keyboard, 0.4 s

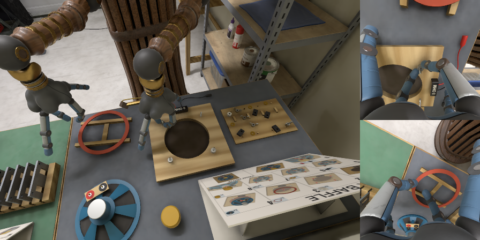R -429 527 373, 0 100 0, 99 0 -13, 24, tips 0 -22 179, 146 0 158, 0 22 178, -146 0 158. L -96 582 382, 0 100 0, -85 0 53, 14, tips 0 17 178, 130 0 169, 0 -17 178, -130 0 169. Base. Camera 621, -3 83 56, 100 4 0

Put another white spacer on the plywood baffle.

R> x1 L> f1 z5 thumb 0 6 1 middle 0 -5 1
